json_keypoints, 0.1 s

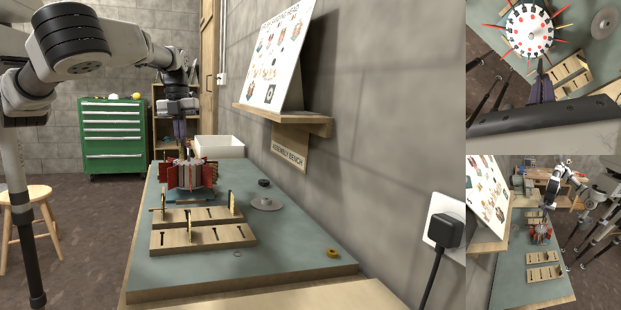R 619 44 216, 8 -13 -99, 95 -30 11, 2. Base. Camera 632 -762 377, 17 96 -24, 99 -16 3
{"arm": {"points": [610.0, 60.4, 334.2, 608.9, 47.8, 214.3, 629.7, 41.2, 216.8]}, "base": [0.0, 0.0, 0.000]}

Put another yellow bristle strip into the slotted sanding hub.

{"arm": {"points": [606.3, 70.9, 326.2, 606.1, 57.1, 206.6, 625.0, 50.8, 208.9]}, "base": [-0.1, 0.0, 0.000]}
